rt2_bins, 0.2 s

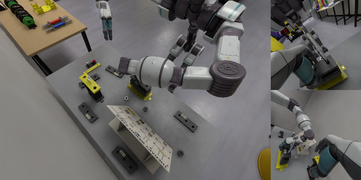R 603 -272 389, 20 24 -95, 59 75 31, 66, tips 21 14 153, 29 101 155, 6 101 155. L 577 -3 145, 0 2 -100, 100 -2 0, 50, tips 21 -21 153, 30 -91 155, 6 -92 154. Base. Camera 985 303 881, -38 -33 -87, -70 72 3

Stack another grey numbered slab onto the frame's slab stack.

0 128 128 128 128 128 128 113 128 128 128 128 128 128 128 128 128 128 128 114 128 128 128 181 128 128 128 128 128 128 128 128 128 128 128 128
